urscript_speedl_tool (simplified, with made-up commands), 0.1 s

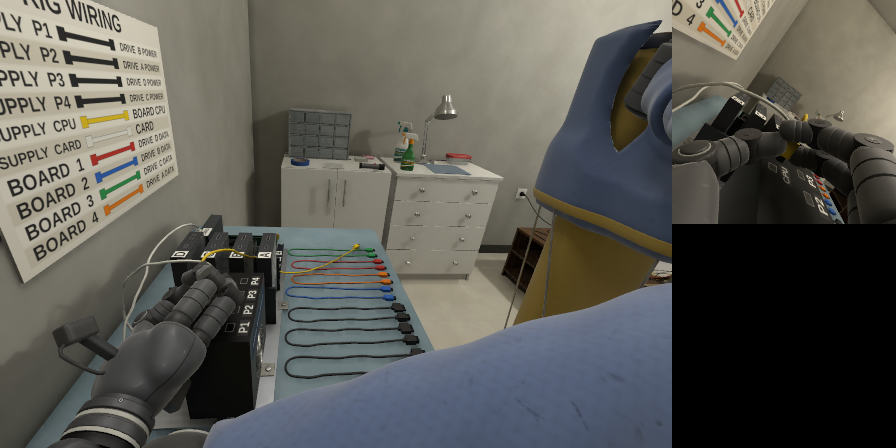R -173 256 348, -2 -8 100, 83 -55 -3, 0, tips 0 -9 157, 15 4 156, -15 15 162. Base. Camera 1231, 3 41 91, 100 -7 0

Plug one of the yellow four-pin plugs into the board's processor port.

speedl(in_tool([0.001, 0.007, -0.002, 0.00, 0.00, 0.00]), a=5)
rq_move(255)
set_thumb([0.000, 0.000, 0.000])
set_index([0.000, 0.000, 0.000])
set_middle([0.000, 0.000, 0.000])
set_base([0.000, 0.000, 0.00])
